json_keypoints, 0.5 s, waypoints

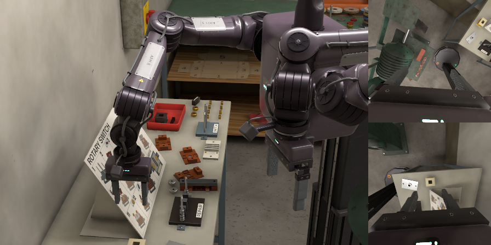R 537 26 205, 0 -1 -100, 92 -38 0, 62. L 289 399 441, 0 -1 -100, 0 -100 1, 110. Base. Camera 714 1211 1068, -23 -85 -47, -96 28 -2
{"right": {"points": [537.2, 27.2, 324.8, 499.0, 41.4, 204.8, 574.6, 10.1, 204.9]}, "left": {"points": [289.0, 400.7, 561.3, 288.7, 334.1, 442.2, 288.5, 464.1, 440.5]}, "base": [0.0, 0.0, 0.000]}

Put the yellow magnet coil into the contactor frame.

{"right": {"points": [534.4, 12.8, 326.5, 496.8, 28.7, 206.5, 572.3, -2.7, 206.5]}, "left": {"points": [285.5, 384.4, 566.5, 285.6, 319.5, 446.5, 285.5, 449.5, 446.6]}, "base": [-2.8, -3.5, -0.004]}
